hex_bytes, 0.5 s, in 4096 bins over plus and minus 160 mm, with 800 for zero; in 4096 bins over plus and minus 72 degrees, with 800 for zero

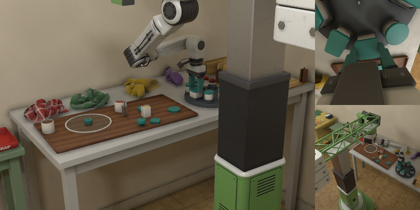R 174 731 2079, 0 100 0, 55 0 -83, 54. Base. Camera 810, -1 37 93, 100 3 0

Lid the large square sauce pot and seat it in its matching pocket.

8057FE80780080080043C800800800
